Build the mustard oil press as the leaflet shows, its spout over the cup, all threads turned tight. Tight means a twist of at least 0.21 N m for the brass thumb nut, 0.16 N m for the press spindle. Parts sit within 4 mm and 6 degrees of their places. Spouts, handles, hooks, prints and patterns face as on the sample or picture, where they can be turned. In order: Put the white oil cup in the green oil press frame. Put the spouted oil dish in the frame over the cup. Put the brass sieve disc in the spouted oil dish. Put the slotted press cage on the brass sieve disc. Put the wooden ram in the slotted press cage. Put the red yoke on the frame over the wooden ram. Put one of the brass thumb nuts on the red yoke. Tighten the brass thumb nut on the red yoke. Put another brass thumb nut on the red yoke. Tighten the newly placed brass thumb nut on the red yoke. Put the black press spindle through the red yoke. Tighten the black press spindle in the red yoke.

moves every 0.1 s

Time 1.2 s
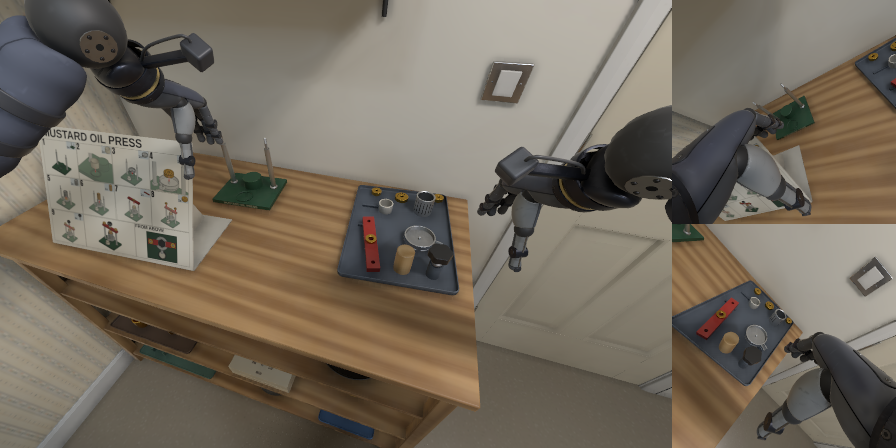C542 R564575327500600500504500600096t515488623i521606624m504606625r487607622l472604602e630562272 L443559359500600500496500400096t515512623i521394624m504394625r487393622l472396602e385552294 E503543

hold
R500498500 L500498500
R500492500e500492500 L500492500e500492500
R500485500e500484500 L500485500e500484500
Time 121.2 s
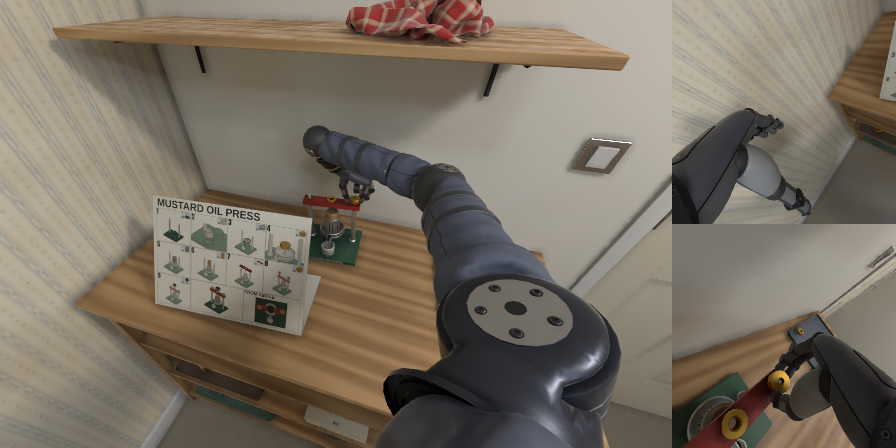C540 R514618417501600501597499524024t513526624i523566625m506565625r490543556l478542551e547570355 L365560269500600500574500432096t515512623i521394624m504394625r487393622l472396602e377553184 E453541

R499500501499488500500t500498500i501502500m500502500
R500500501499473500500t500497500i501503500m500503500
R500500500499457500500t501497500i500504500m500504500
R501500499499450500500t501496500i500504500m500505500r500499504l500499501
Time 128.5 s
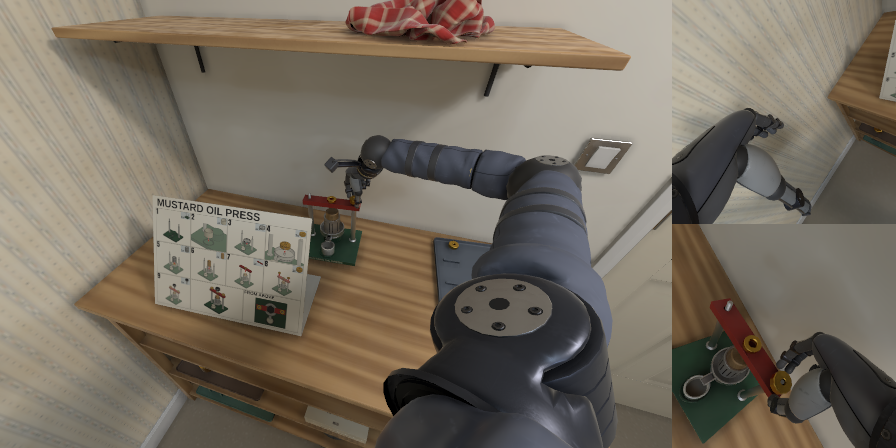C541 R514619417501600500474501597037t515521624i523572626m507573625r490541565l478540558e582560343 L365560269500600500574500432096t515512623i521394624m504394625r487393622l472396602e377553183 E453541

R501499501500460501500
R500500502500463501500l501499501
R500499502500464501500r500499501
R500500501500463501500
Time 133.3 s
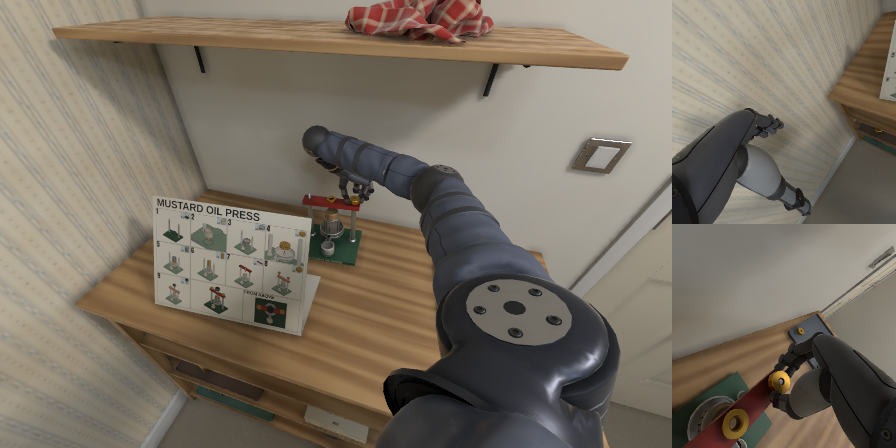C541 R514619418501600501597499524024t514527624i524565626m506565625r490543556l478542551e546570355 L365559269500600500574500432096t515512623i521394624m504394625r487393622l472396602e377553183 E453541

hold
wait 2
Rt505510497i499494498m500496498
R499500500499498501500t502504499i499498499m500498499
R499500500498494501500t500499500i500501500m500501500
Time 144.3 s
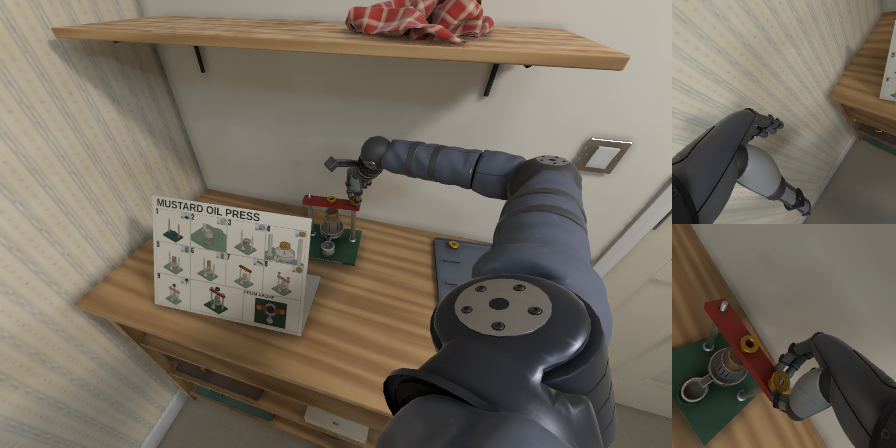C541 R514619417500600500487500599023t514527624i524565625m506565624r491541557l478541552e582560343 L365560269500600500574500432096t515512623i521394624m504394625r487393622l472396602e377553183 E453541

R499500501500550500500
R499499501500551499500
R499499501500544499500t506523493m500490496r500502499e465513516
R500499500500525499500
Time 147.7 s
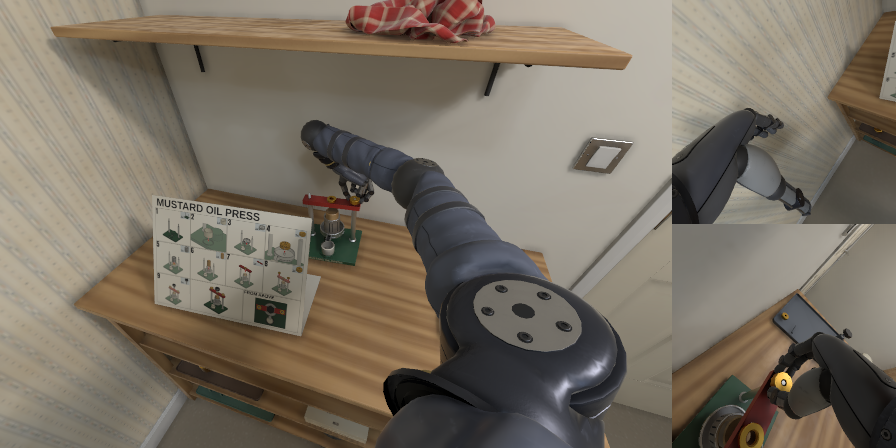C541 R514619418501600501600499495020t519529624i523563625m505566624r490543556l478542551e537568356 L365559269500600500574500432096t515512623i521394624m504394625r487393622l472396602e377553183 E453541

hold
R500499499
hold
Rt499528489m501483493
hold
Rt498525490i498489496m500485493
R500499498t499512497i499495499m500493498
R499500497499499500500t500499500i500501500m499500500
R499500496499496500500t500498500i500502500m500502500
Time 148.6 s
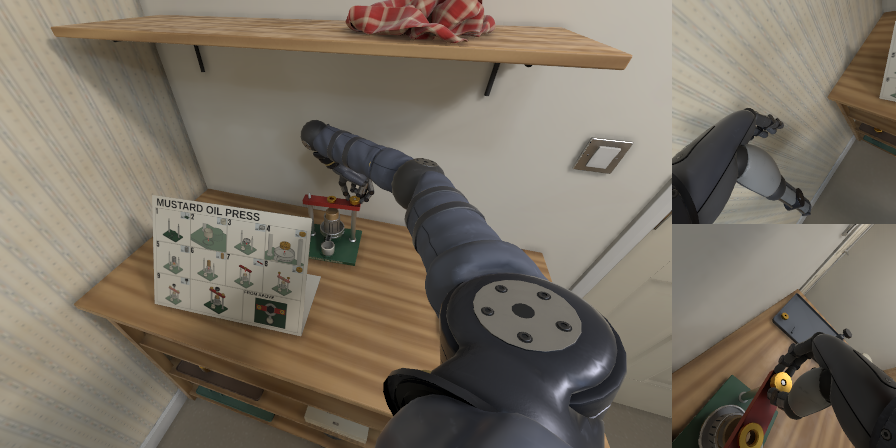C541 R514619418501600500600499495023t519528624i524564625m505567625r490543556l478542551e538568356 L365559269500600500574500432096t515512623i521394624m504394625r487393622l472396602e377553183 E453541

R499500497500491500500t500498500i500502500m499503500
R500500498500476500500t499497500i500502500m500503500
R500500499500459501500t498494500i500505500m500505500r500499502l500499501
R501499499500448501500t497495500i499506500m501503500r500500504l501498505e552490493
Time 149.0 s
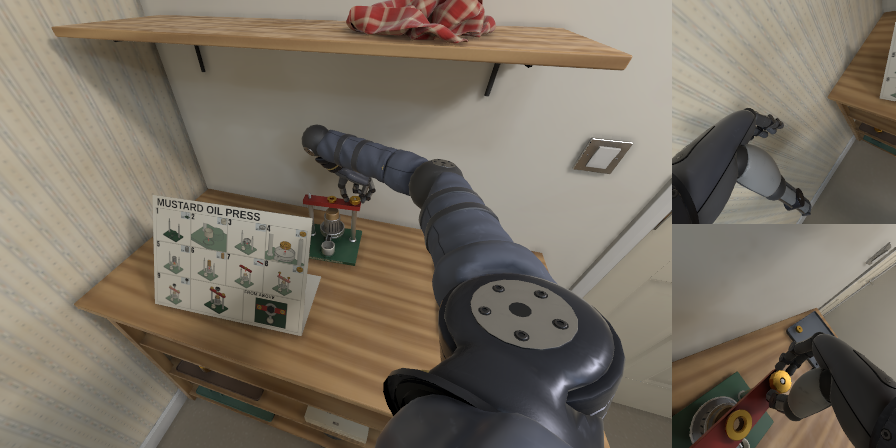C541 R514619418500600500596500529031t519524624i524568625m505571625r490543556l478542551e548568355 L365560269500600500574500432096t515512623i521394624m504394625r487393622l472396602e378553183 E453541

R501499500499445500500t497497500i500505500r500499504l500499503
R501499500499445500500i500502500r500497505l501498504
R500500500500446500500r500497504l501498503
R500499500501462501500t499500500r500498504
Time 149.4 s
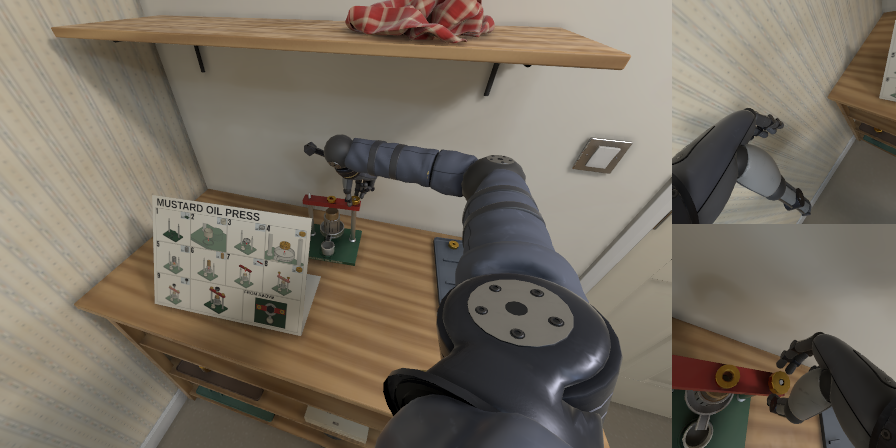C541 R514619417501600500545500589037t516521624i524573625m506573625r490540563l479539557e569563350 L365559269500600500574500432096t515512623i521394624m504394625r487393622l472396602e377553183 E453541

R500499500500483501500r500500502l500500502
Rr500500502
R499500501
Ri500499500r500501501l500501501
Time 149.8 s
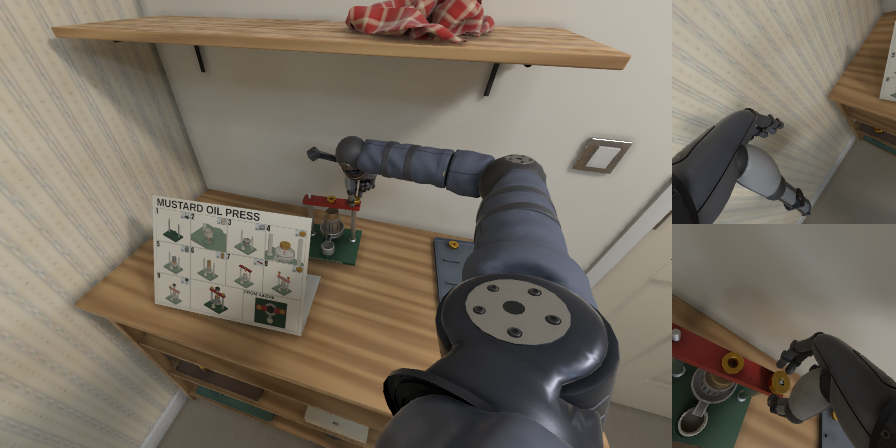C541 R514619417501600500531500595037t515521624i524573625m506573625r490540565l479539559e573562348 L365559269500600500574500432096t515512623i521394624m504394625r487393622l472396602e377553183 E453541

Rt500504500i500496500m501496500
Ri500496500
R501500500500501500500i500496500m500496500
R500500500t500503500i500496500m500496500
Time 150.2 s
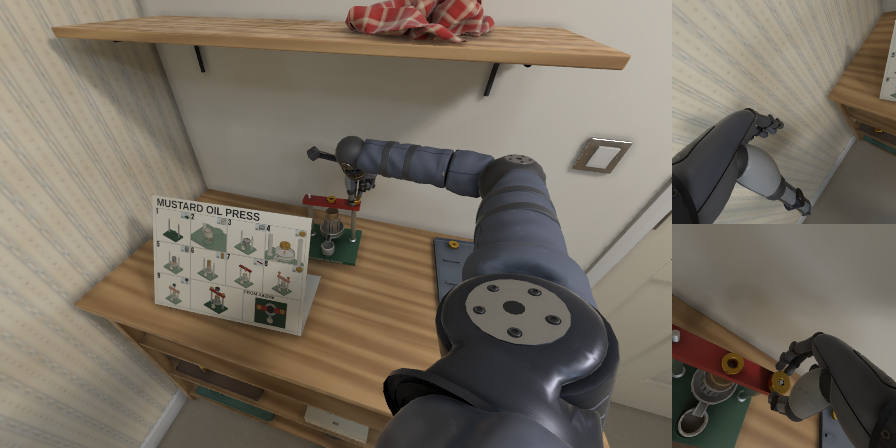C541 R514619417500600500532500595030t515524624i524569625m506569625r490541566l478539559e572562348 L365559269500600500574500432096t515512623i521394624m504394625r487393622l472396602e377553183 E453541

R500500500500501500500t500498500i500496500m500496500
Ri500496500m500496500
R500500500500507500500i500495500m500501500
R500500499500514500500t500508499i499497499m500497499
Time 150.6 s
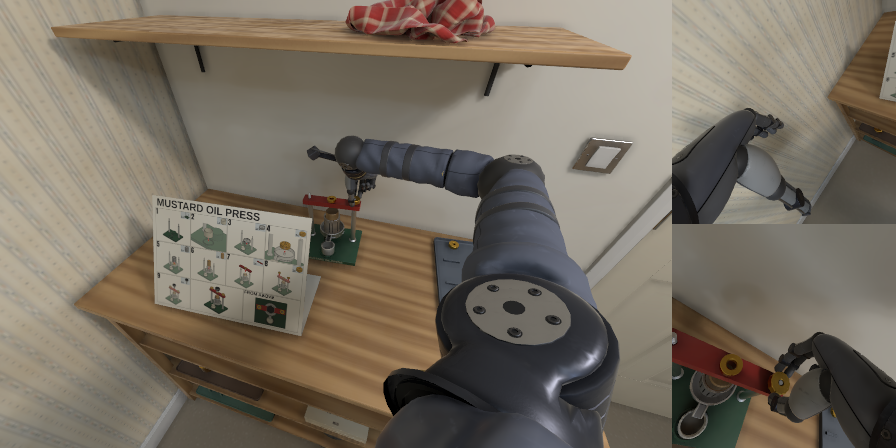C541 R514619417500600500536500593028t515522624i524565626m506566625r490541566l478539559e572562348 L365559269500600500574500432096t515512623i521394624m504394625r487393622l472396602e377553183 E453541

R499500499500518500500t501518496i499493497m500493497r500500497l501500498
R500500499500519500500
R500499499501518500500t503517496i499491498m499491497r500500497l501500497
R501499499500517500500t505520494i498490497m499489496r500500497
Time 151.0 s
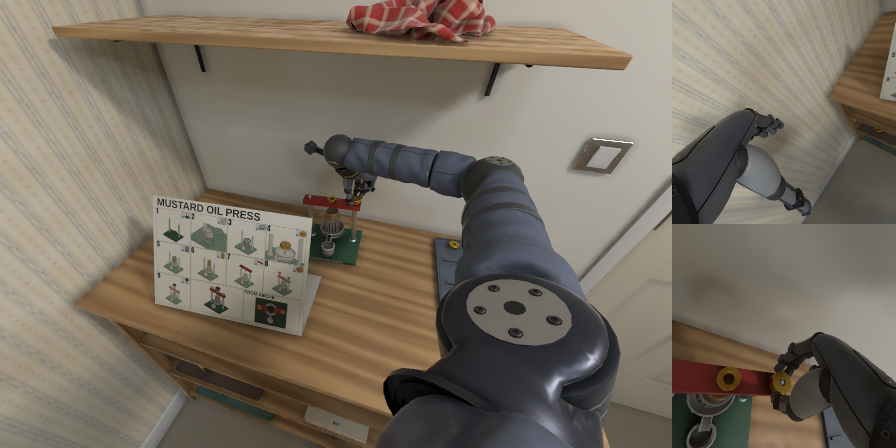C541 R514619417500600500559500581024t512526624i525564625m507567625r490541563l479539557e566564351 L365560269500600500574500432096t515512623i521394624m504394625r487393622l472396602e377553183 E453541

R501499499500516500500t506523493i497489497m499487495l500500498
R501500499500516499500t507526491i497488496m499485494r500500497l500500498e485500505
R502500498500515499500t507529489i497486495m499483493l500500498
R502499498500513500500t508529489m499482492r500501497l500501498
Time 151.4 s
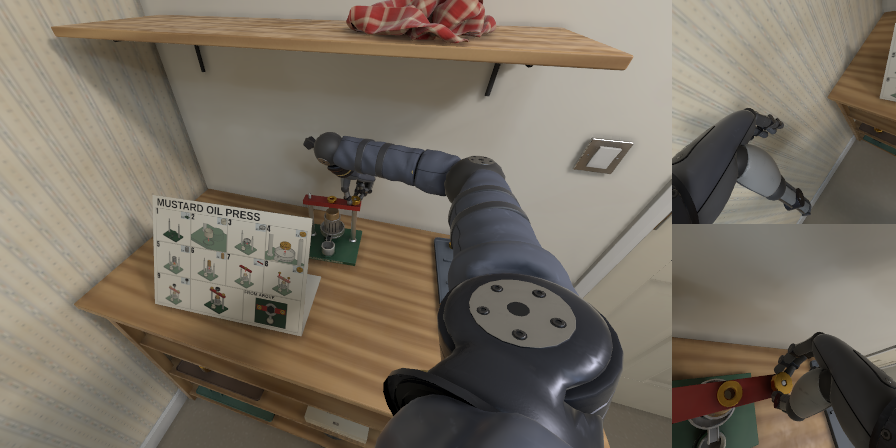C541 R514619418500600501575499566022t512528623i524562625m506567625r490540560l479540554e560565352 L365560269500600500574500432096t515512623i521394624m504394625r487393622l472396602e377553183 E453541

R502499497499511500500t509529489l500501498
R502499497499509500500r500501498l500501498
R502499497500507500500
R502499497500505500500t512529489r499501498l500501499
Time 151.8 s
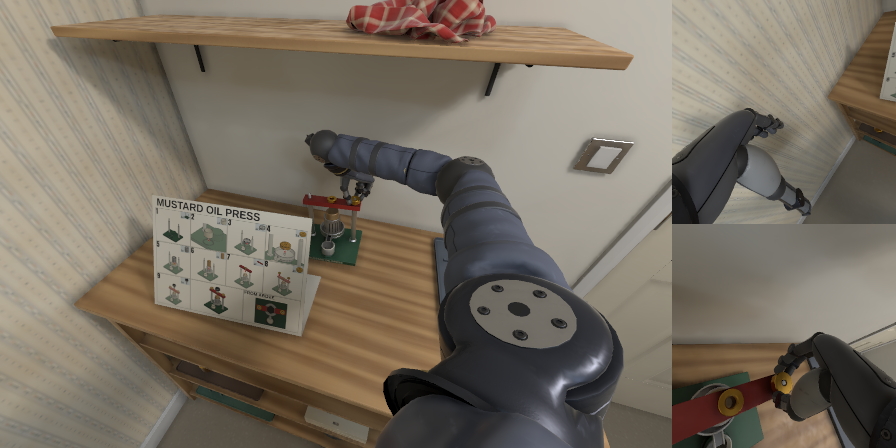C541 R514619417500600500583500556022t511528623i524562625m507567625r491541557l478541552e557566353 L365560269500600500574500432096t515512623i521394624m504394625r487393622l472396602e377553183 E453541

hold
hold
R502500497500509499500
R502499497500517499500t513530488r500501500l500500499
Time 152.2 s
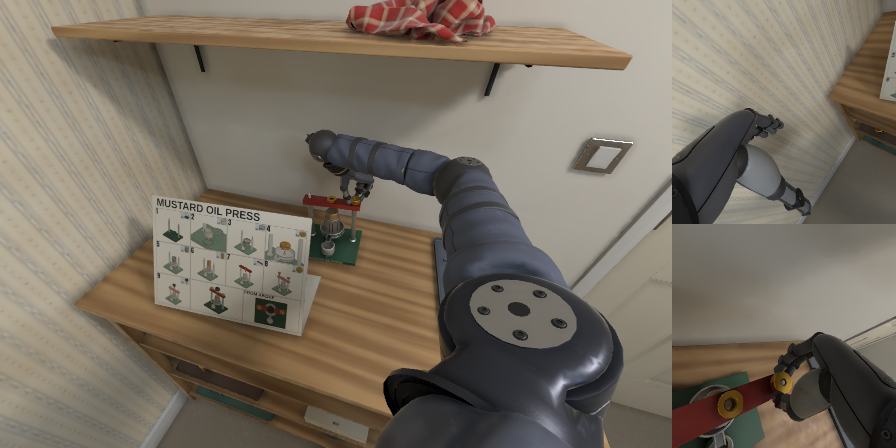C541 R514619417500600500586500551022t511528623i524563625m506567625r490542556l478542551e555566354 L365560269500600500574500432096t515512623i521394624m504394625r487393622l472396602e377553183 E453541

R501499498500519500500
R501500498499518500500
R501500498499517500500
R502500497499516500500t514529488m499481492
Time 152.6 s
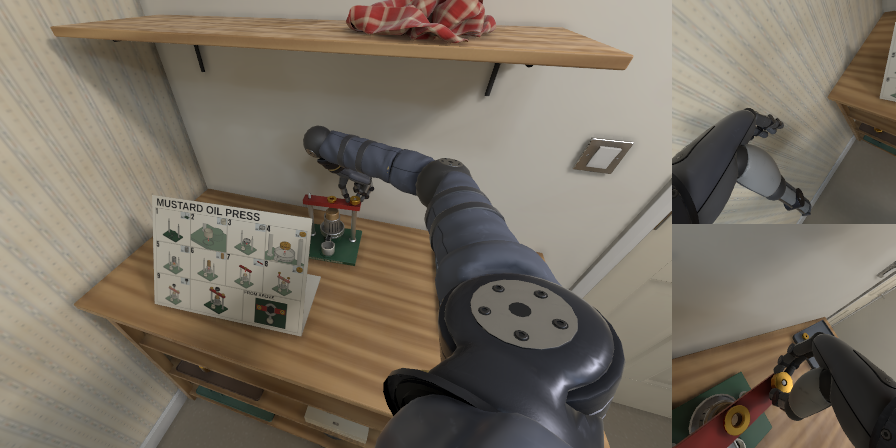C541 R514619418500600500596500528021t517529623i524561624m506567625r490543556l478542551e548567355 L365560269500600500574500432096t515512623i521394624m504394625r487393622l472396602e377553183 E453541

R501499495500515500500t507528489
R500499494500513500500t498521491m499481491
R498498492499510500500t491514495i498491497m499484494
R496497492499508500500i499490497m499485495
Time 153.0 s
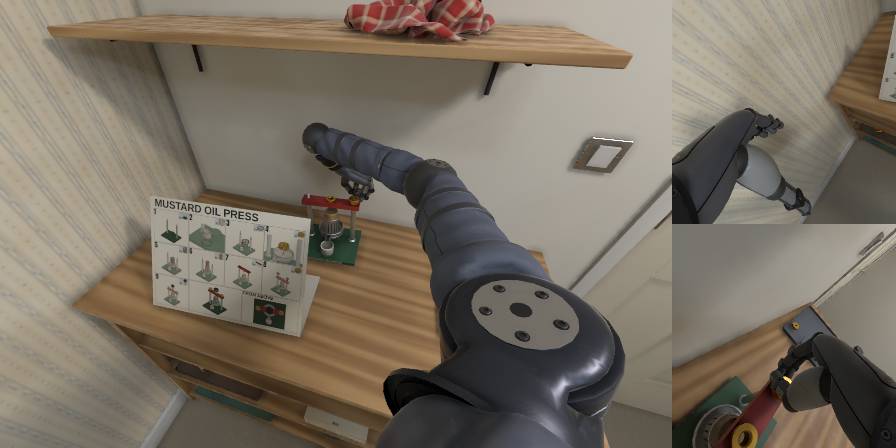C541 R514619418500600501599499512000t528547617i522556623m507561623r490543556l478542551e542568354 L365559269500600500574500432096t515512623i521394624m504394625r487393622l472396602e377553182 E453541

R494498492499505500500t492512496i499489497
R494498493500503501500t492513494i498488496m498484494 L498500495
Rt492514494i498487495m498482493
Ri498486494
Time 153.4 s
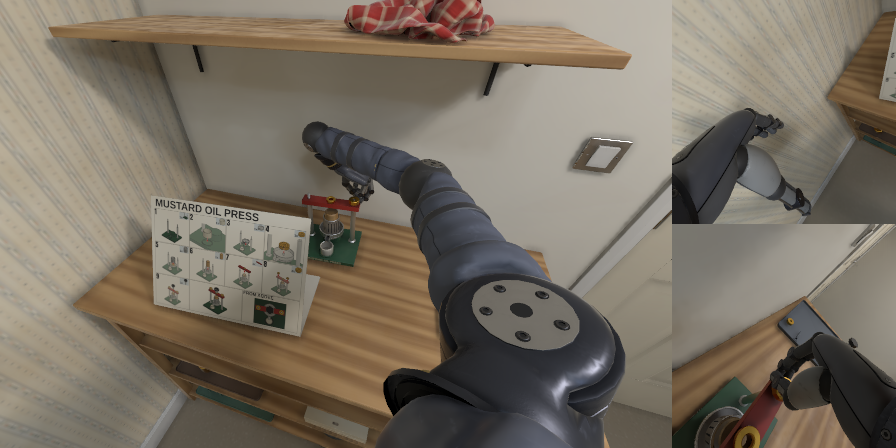C541 R515619418501600501600499504000t527548618i522555624m506561625r490543556l478542551e540568355 L365559268500600500574500432096t515512623i521394624m504394625r487393622l472396602e377553182 E453541

Rt493515493m499482492
Rt493516492i497486494m499481491
R495499496 L498501499
Rt493516492i497485494
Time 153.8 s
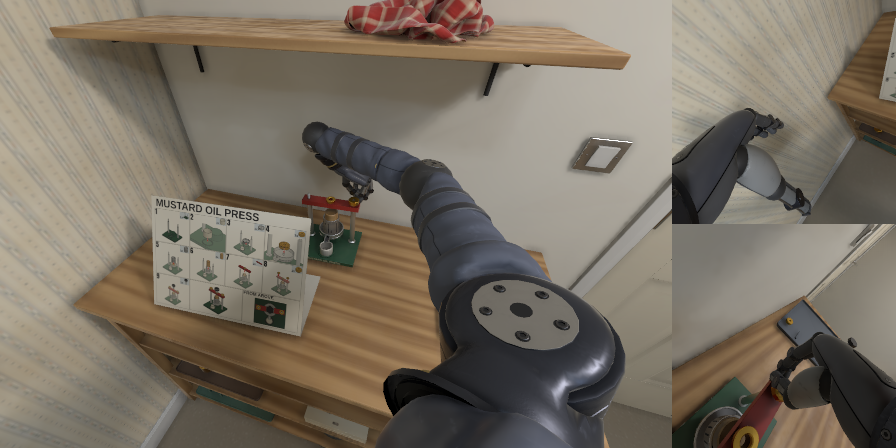C541 R515619418501600500600499504000t527548619i523555624m511559625r490543556l478542551e541568355 L365559269500600500574500432096t515512623i521394624m504394625r487393622l472396602e377553183 E453541

R495499498500498501500i498485494m494482492
R496499499500493500500t493517492
R497499500500487500500m496482492
R498499499499483501500i496483493m502484492
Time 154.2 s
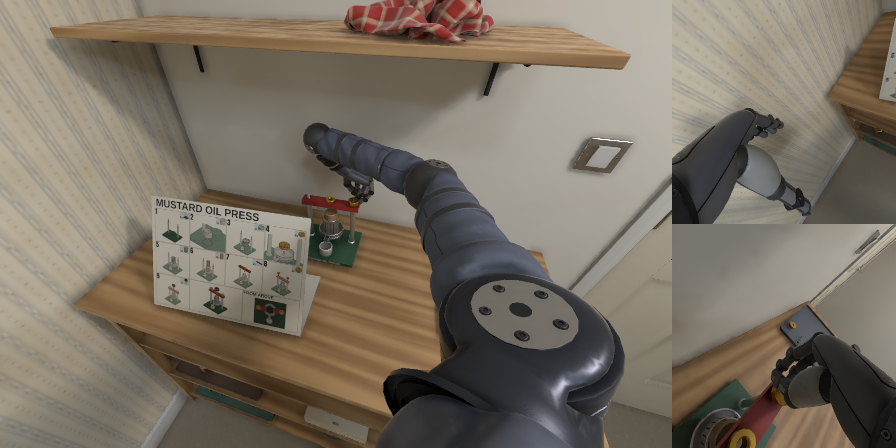C541 R516619418501600501599499512000t525549619i525556625m501554624r490543556l478542551e543568355 L365559269500600500574500432096t515512623i521394624m504394625r487393622l472396602e377553183 E453541

R499498499499481501500t495516492e519494499
R498496500500483501500t495517491m503487493
R497496501500490501500t495518490i493482492
Rm499489494
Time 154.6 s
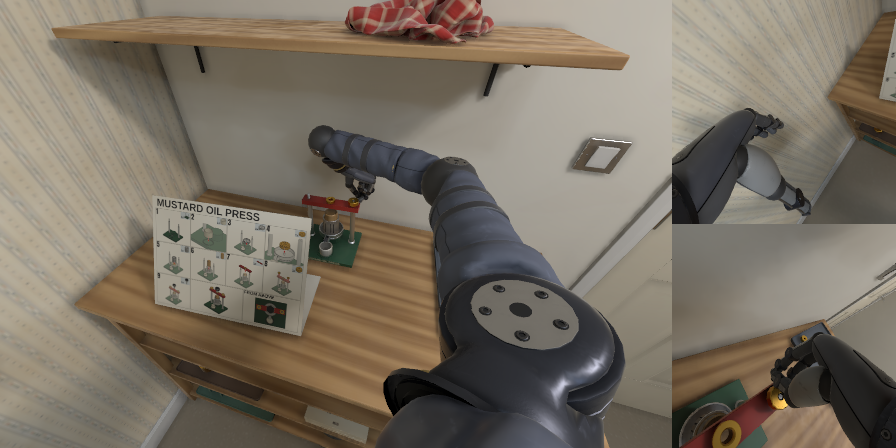C541 R517618419501600500595499532000t525549619i527556626m504549623r490543556l478542551e550566355 L365559269500600500574500432096t515512623i521394624m504394625r487393622l472396602e377553183 E453541

Rt495518491i494481492
R499499499500500500500t496516491i498480492
hold
Rt498515490
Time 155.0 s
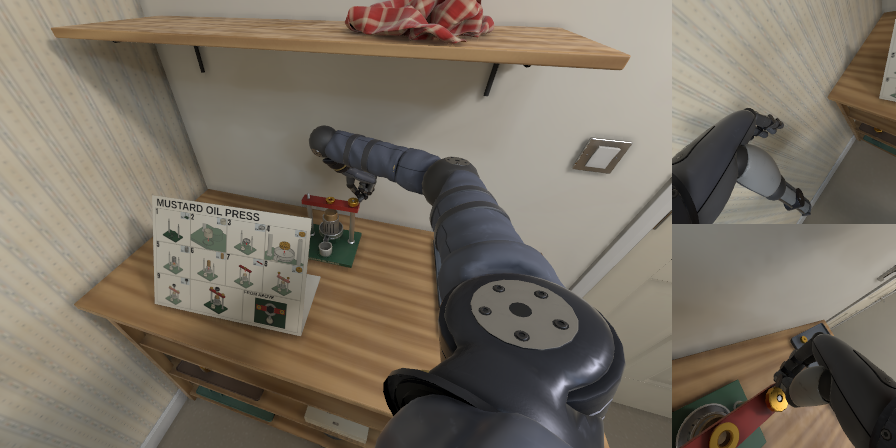C541 R517619418501600500595499532000t521551619i519557626m506547622r490543556l478542551e551566355 L365559269500600500574500432096t515512623i521394624m504394625r487393622l472396602e377553183 E453541

Ri500481492
R497499500t498515489m499492495
Rt498509493i503485495m499495497r500501498l500501499
R498497501501497501500t497501498i505491498m499499500l500501498
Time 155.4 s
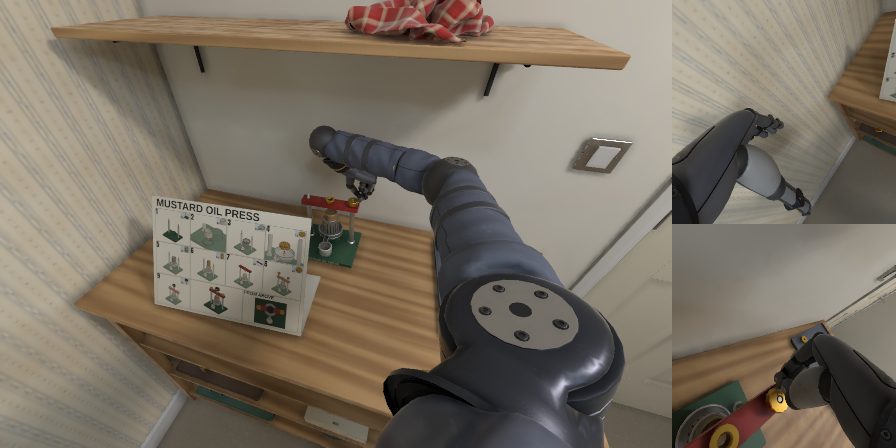C541 R517619418501600499595499532000t521550618i516556625m506545621r490543556l478542551e550566355 L365559269500600500574500432096t515512623i521394624m504394625r487393622l472396602e377553183 E453541

R498496501501495502500t496493501i506496500m499503502r500501498
R499493501500493501500t495489503i503499501m500505503
R500492500500492500500t496491502m501504502r500499502l501499502
R501490500500493500500t499502499i500496498m501499499r500498504l501498504
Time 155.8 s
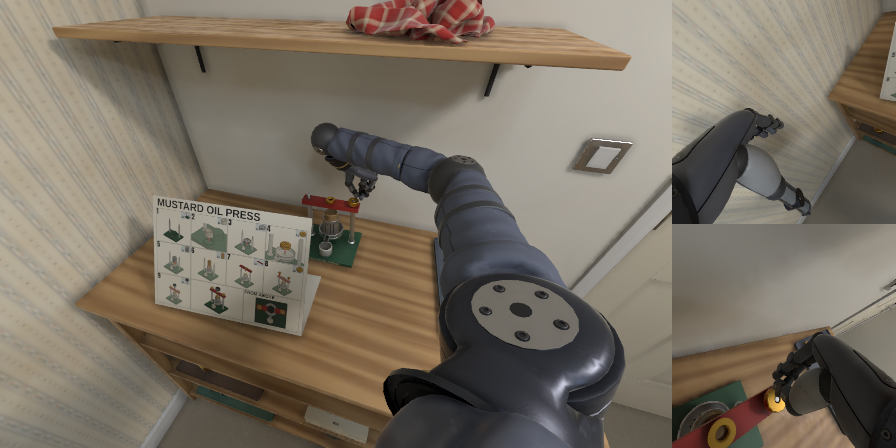C541 R517616419500600500591500541000t516539621i522555627m505550624r490544554l478542549e554565354 L365560269500600500574500432096t515512623i521394624m504394625r487393622l472396602e377553183 E453541

R501489500500494500500t501517493i498489495m500492495
R500489500500494500500t503527487i497485492m499488492l501500502
R500492500500495500500t499492504i502501501m501503502r500498509l501498508
Rt499491505
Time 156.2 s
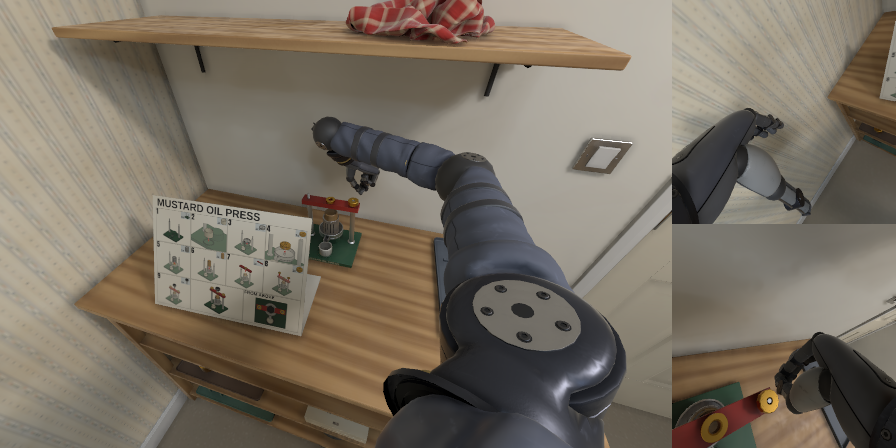C541 R517612419500600500588500548000t517544619i519553625m507547622r490541560l479540554e556564354 L365560269500600500574500432096t515512623i521394624m504394625r487393622l472396602e377553183 E453541

Rt499493504r500499506l500499505
Rt498498502i501498499m500501501
Rm500500501
Ri500501500
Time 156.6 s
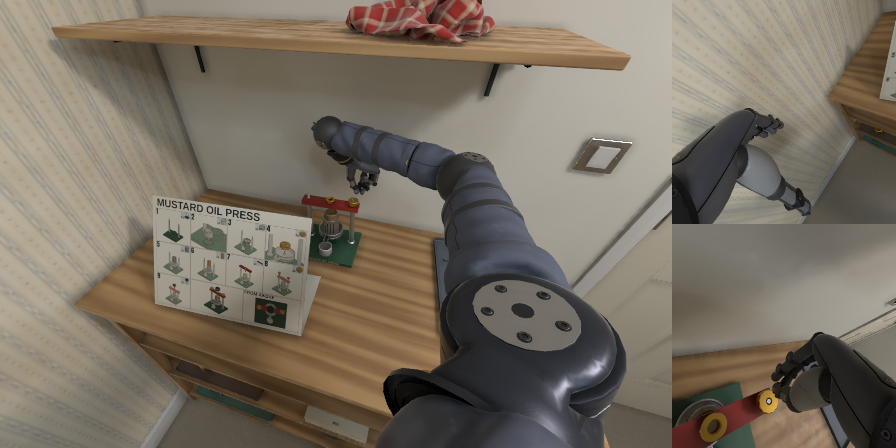C541 R517612419500600500587500549000t515538624i523551625m506550625r490540566l479539559e557564354 L365560269500600500574500432096t515512623i521394624m504394625r487393622l472396602e377553183 E453541

Rt500493503i502512503m499496495
Rt500475504i500530504m499488479
Rt500463502i494544500m500490461
Rt501463498i492539496m501498460
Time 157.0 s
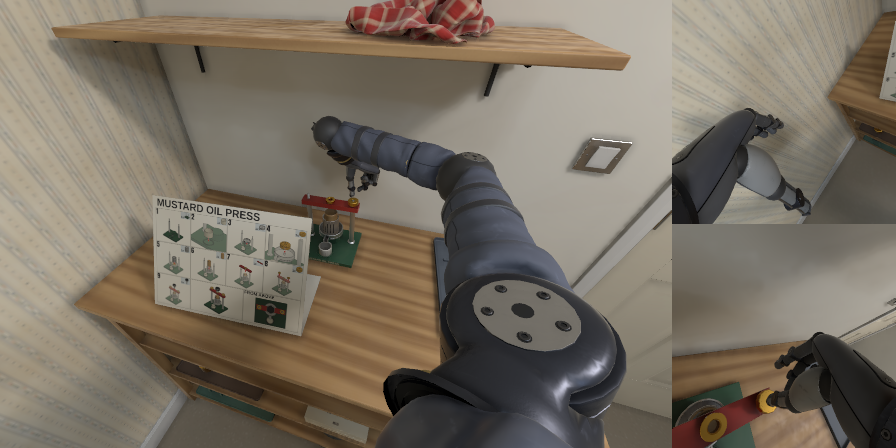C541 R517612419500600500587500549019t515523627i525573629m505540610r490540566l479539559e556564354 L365560269500600500574500432096t515512623i521394624m504394625r487393622l472396602e377553183 E453541

Rt500472495
Rt500485496i496511496
Rm500502497
Rm500502497
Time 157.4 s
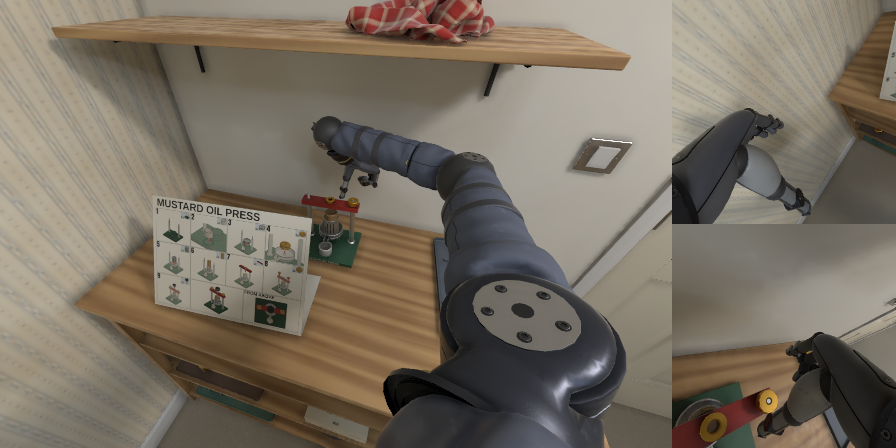C541 R517612419500600500587500549068t515489623i516602625m506542576r490540566l479539559e556564354 L365560269500600500574500432096t515512623i521394624m504394625r487393622l472396602e377553183 E453541

hold
hold
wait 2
R507497497t500508501i499497500
R515496493t500517501i499489500
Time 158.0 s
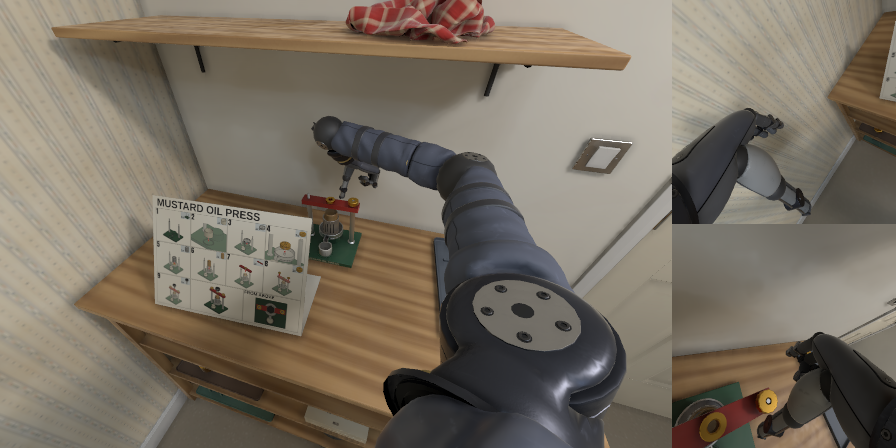C541 R518612418500600500587500549067t515490623i515600626m506544574r490540566l479539559e558564353 L365560269500600500574500432096t515512623i521394624m504394625r487393622l472396602e377553183 E453541

R527503486500501500500t500516501
R536513482500502500500t500514500i500493499
R541520480t500514500i500491499
R542523480500502501500t500513500i500488500
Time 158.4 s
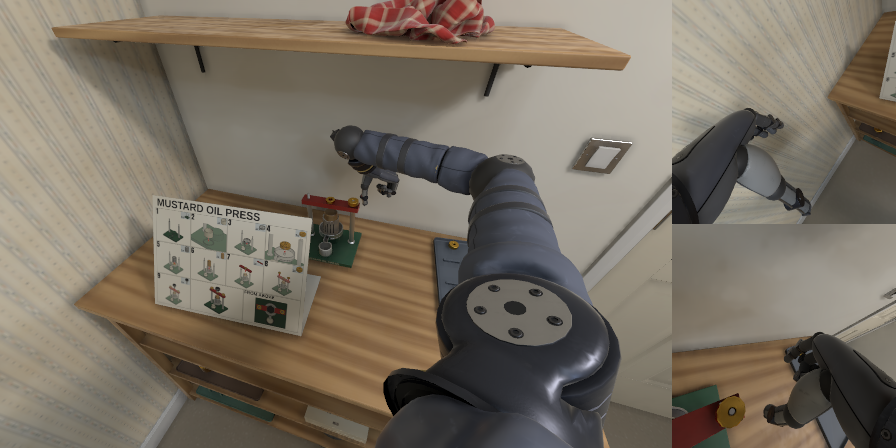C541 R532616412500600500588500547040t515510624i515587625m506544574r490540566l479539559e571562348 L365560269500600500574500432096t515512623i521394624m504394625r487393622l472396602e377553183 E453541

R543524482t500510500i500488500
R543524485500502500500t500502500i500495500
R544525489500502500500t500501500i500495500
R546525493499502500500t500501500i500496500
